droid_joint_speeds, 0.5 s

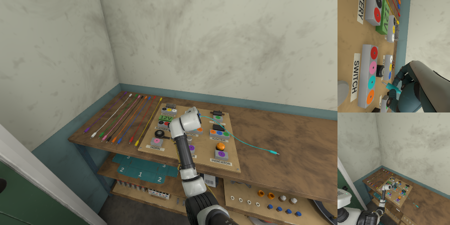R joints 30 -1 95 -31 -70 -29, 591 -347 73, 15 -73 -67, 98 17 4, 1, tips 18 34 106, 19 56 108, 7 45 63, -10 43 56, -22 42 51. Torso joints 309. Base. Head -16 34. Camera 109 -28 559, 76 -23 -61, -28 -96 2

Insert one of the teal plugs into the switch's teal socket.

[-0.01, 0.00, -0.03, -0.01, 0.04, 0.02, 1.00, 0.000, 0.000, 0.000, 0.000, 0.000, 0.000, 0.000, 0.000, 0.000, 0.000, 0.000, 0.000, 0.000, 0.000, 0.000, 0.000, 0.000, 0.000, 0.000, 0.00, 0.00]
